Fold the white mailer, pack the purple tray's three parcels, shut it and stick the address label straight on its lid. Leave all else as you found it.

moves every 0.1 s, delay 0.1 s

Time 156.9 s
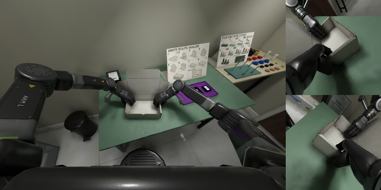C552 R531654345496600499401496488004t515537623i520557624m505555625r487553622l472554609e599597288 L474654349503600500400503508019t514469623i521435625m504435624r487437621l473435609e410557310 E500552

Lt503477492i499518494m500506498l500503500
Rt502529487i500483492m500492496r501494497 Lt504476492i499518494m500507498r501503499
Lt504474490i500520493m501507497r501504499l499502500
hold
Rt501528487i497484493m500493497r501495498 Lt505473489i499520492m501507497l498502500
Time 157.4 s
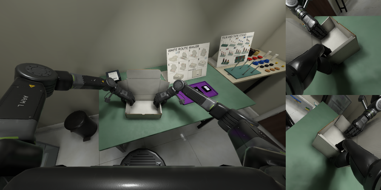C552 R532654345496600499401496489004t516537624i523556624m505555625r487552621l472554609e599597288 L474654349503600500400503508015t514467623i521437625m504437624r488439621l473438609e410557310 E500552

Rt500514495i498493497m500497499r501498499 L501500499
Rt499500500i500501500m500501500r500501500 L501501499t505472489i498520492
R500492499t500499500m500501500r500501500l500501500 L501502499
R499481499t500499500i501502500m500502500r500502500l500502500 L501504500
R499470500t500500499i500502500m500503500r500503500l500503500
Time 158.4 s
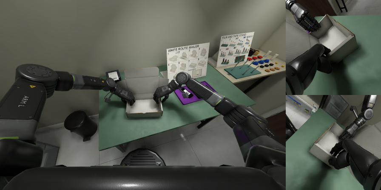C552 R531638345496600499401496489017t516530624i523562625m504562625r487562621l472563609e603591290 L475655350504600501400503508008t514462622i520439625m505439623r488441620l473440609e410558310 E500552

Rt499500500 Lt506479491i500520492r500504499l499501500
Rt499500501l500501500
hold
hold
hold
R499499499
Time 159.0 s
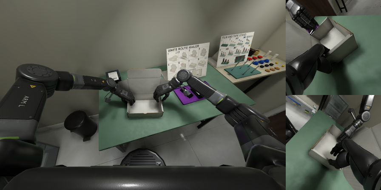C552 R531635345496600499401496489018t515530625i521563625m504563625r487564621l473566609e603590291 L475655350503600500400503508008t514462622i519439625m504440624r488442621l472440609e410558310 E500552

R498499499
hold
hold
hold
R493497496501508500500t500505500i500496500m500497500r500497500l500497500 Lt505481492i501521491m500506497r500504499
R486496493501516501500t500506500i500495500m500496500r500495500l500495500
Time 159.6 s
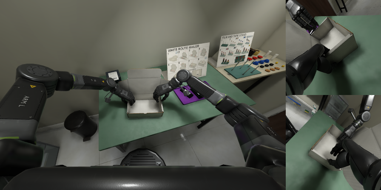C552 R531635345496600499401496489018t515530625i521563625m504563625r487564621l473566609e603590291 L475655350503600500400503508007t514462622i519439625m504440624r488442621l472440609e410558310 E500552

R482495491501520502500t500506500i500494500m500496500l500495500
R483495491501520502500t500506500i500494500m500495500r500495500l500495500
R482496492502520501500t500506500i500494500m499495500r500495500l500495500
R482496492502520501500t500506500i500494500m499495500r500495500l500495500 Lt506479492i500522490m500508497r501504499l499503500
R482496492501520502500m500495500r501495500l500495500
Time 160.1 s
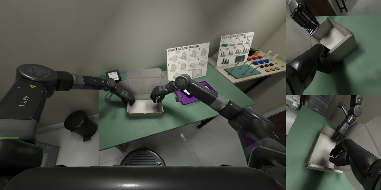C552 R523633342495600503402494520002t515539625i521555626m504556625r487557621l473559609e606592286 L475655350503600500400503508007t514462622i520439625m504440623r487442621l472440609e410558310 E500552

R483496491501520502500t500504499i500497499m500499500r501496500l500496500
R482496491501520501500t501516494i499491496m501497498r500497500
R482496491501520501500t503526489i498486494m500495497
R482496492501520501500t503520492i499488495m500496498
R482496492502520501500t502509497i500493498m500499500
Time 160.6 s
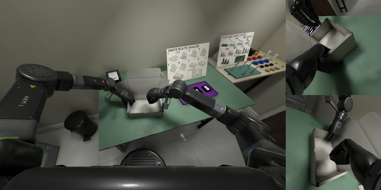C552 R514632338494600507415491552000t514545624i521552626m504552624r487551622l473553609e605596284 L475655350503600501400503508006t515462622i521440625m504441623r488443621l473443609e410558310 E500552

R481495492502520501500t502501499i501496498m500500501
R482495492502520501500t501500499i499497499
R482495492501520501500
R482496492501520501500m500500499
R482496492501520501500 Lt504479492r500504499
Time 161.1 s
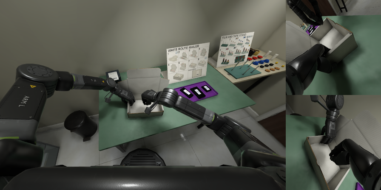C552 R506630335495599511438488577000t514543624i522552626m504552625r487551621l473553609e594606284 L475655350503600501400503508006t515462622i521440625m504441623r488443621l473443609e410558311 E500552

R482496491502520501500
R482496491502520501500
R482496492502520501500
R482496492501520501500e462510502
R481496492501520501500
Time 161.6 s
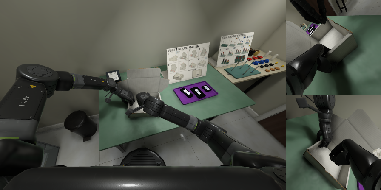C552 R498628332496599515466485593000t514543624i522552626m504553624r487551621l473553609e577614283 L475655350503600501400503508006t515462622i521440625m504441623r488444621l473443609e410558311 E500552

R480497493502520501500
R477500494502519500500
R472505497501516500500 Lt503480492r500505498
R467509501501513500500e458499501
R467513504e470492509
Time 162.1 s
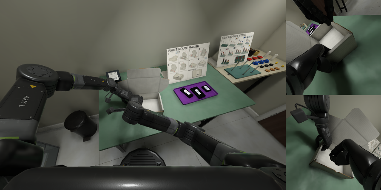C552 R486628329500598517501483598000t514543624i522552626m504553624r487551621l473553609e556618283 L475655350503600501400503508006t515462622i521440625m504441623r487444621l473443609e411558311 E500552

R472514507e481487515
R484509505500500501500e492490512
R495503502
R500499499500500501500
Ri500497499
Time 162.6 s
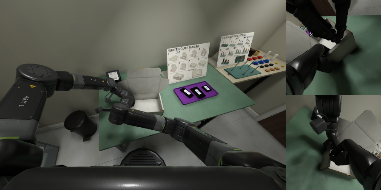C552 R475633331501598518508482598000t514543624i522552626m504553624r487551621l473553609e547614288 L475655350504600501400503508006t515462622i521440625m504442623r487444621l472443609e411558310 E500552

hold
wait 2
R502499499 Lt502480492i498522490l500501499
hold
hold
Li504523490l500498501
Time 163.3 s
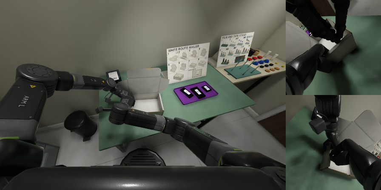C552 R475633331501598518508482598000t514543624i522552626m504553624r487551621l473553609e548614288 L475655350504600500400503508005t514462622i516441624m503442623r487444621l473444608e411558311 E500552

hold
hold
hold
R502499499 Li500521490m501505498
R505501496500496500500 Lt501486495i501516493m501503498r501503499
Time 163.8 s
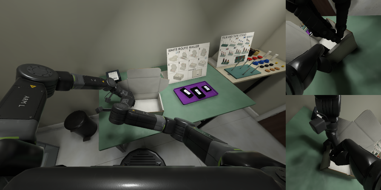C552 R475633331501598518508482598000t514543624i522552626m504553624r487551621l473553609e548614288 L475655350504600500400504508005t515462622i520441625m504442623r487445621l473442609e411558311 E500552

R509503493500492500500 Lt500490497i498511496m500501500r501502500
R512505492500489500500 Lt499492498i493505498m500498501r501500500l497500500
R512505492500490500500 Lt500494498m500498501
R508508494500493500500 Lt501496499i499506498
R504510497 L500503500t502497499i500505498m500498500r500501500
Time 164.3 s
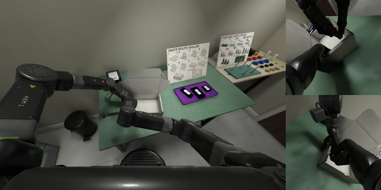C552 R479635329499598518495482598000t514543624i522552626m504553624r487551621l473553609e556615287 L475655350503600500400503508007t514464623i521442625m504442624r488445621l473442609e411558311 E500552

R502511500
R502510500 L500503500t501497500m500499501r499500500
R502509500 L500504500i499505499m500500501r500501500l500501500
R502508500 Lt501496499
R502506500 Lm500501500
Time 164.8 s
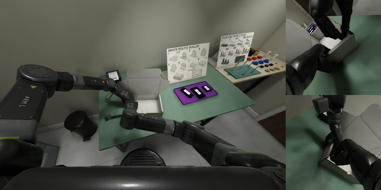C552 R480641328499598518493482598000t514543624i522552626m504553624r487551621l473553609e559617285 L475655350504600500400504508009t515465624i521442624m504440625r488445621l473442609e411558311 E500552

Lt500495499m500501500l499501500
R501501500
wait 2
R501499499
Ll499500500
R501495499
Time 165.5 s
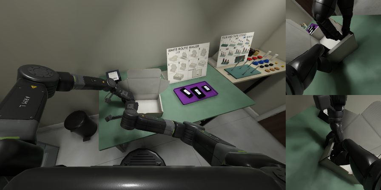C552 R480642329499598518493482598000t514543624i522552626m504553624r487551621l473553609e559617284 L475655350504600500400504508009t515465624i521442625m504441625r488445622l473443609e411558311 E500552

R501489500e500495506
R501483500
R501482500
R499485499
R496489499
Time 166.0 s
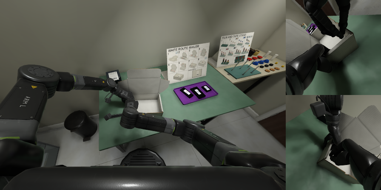C552 R480637328499598518493482598000t514543624i522552626m504553624r487551621l473553609e559616286 L475655350504600500400504508009t515465624i521442625m504441625r488445622l473443609e411559311 E500552

R495494499
hold
hold
hold
R498501499500502500500
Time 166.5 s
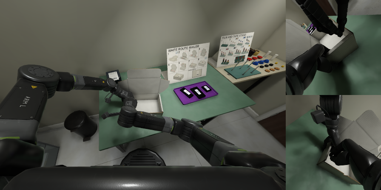C552 R479635328499598518493482598000t514543624i522552626m504553624r487551621l473553609e557615287 L475655350504600500400504508009t515465624i521442625m504441625r488445622l473443609e411559311 E500552

R495503499500504500500
R495505499500504500500
R499506500
R502507500
R503509500
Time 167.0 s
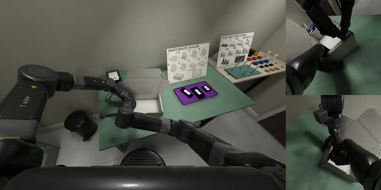C552 R477637328500598518497482598000t514543624i522552626m504553624r487551621l473553609e554616286 L475655350504600500400504508008t515465624i521442625m504441625r488445622l473443609e411559311 E500552

R503511499
R504515499
R504517499
R504518499498500499500
Lt500498499i500503499l499501500
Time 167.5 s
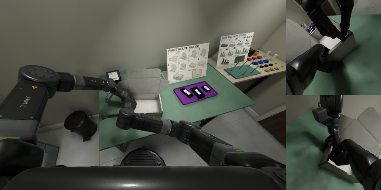C552 R477638329498598520497480598000t514543624i522550625m504553624r487551621l473553609e555617286 L475656350503600500400503508008t515465624i521443625m504441625r488445622l472443609e411559311 E500552

R504517499
Rt501503499 Lt500497499
Ri500499500 Lt501496499
Ri501500500 Lt501495499m500501500
Ri501500500 Lt501494499i500504499
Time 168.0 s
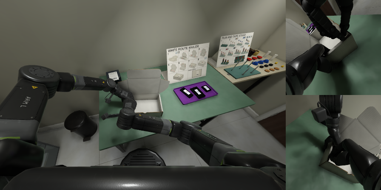C552 R477638329497598520497480598000t513542624i522550625m504553624r487551621l473553609e555617286 L475656350503600500400503508008t514465624i521443625m504441625r488446621l472444609e411559311 E500552

hold
R503517498
Lt501497499i500502499
Lt500500499i500500499l499500500
Ri499500500 Lt500501500i500499500m500499500r500499500l500499500
Lt500502500i500498500m500498500r500498500l500498500
Lt500502500i500497500m500497500r500497500l500497500
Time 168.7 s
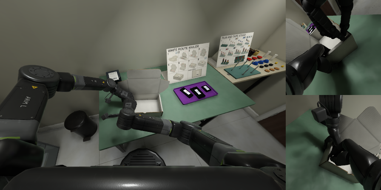C552 R477638329497598521498479598000t513542624i522550625m504553624r487551621l473553609e555617286 L475656350503600500400503508010t514466624i521442625m504442625r488445621l473443609e411559311 E500552

Lt500503500i500497500m500496500r500496500
Lt501507500i500493500m500493500r500489500l499490500
Li500493501m500494501r500491500
L500500501m500495501r500492500l500488499
Ll500494500
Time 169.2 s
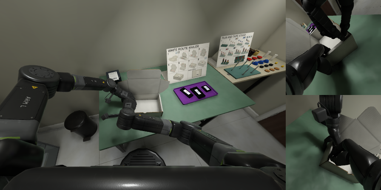C552 R477638329497598520497479598000t513542624i522551626m504553624r487551621l473553609e555617286 L475656350503600500400503508023t514472624i521435625m504434625r488435621l472434609e411559311 E500552

R503515499 L500499501i500499500l500498500
R503511499 L500497501
R502505499e498498503 L500495501
R501497499 L500494501
R500493499
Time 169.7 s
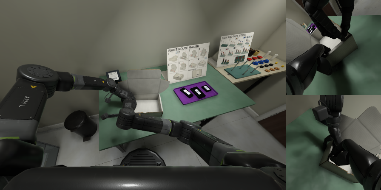C552 R477638328498598519497481598000t514543624i522551626m504553624r487551621l473553609e555616286 L475655350503600500400503508027t515474624i521433625m504432625r488432621l472429609e411558311 E500552

R500493500 L501497500
hold
hold
hold
hold
hold
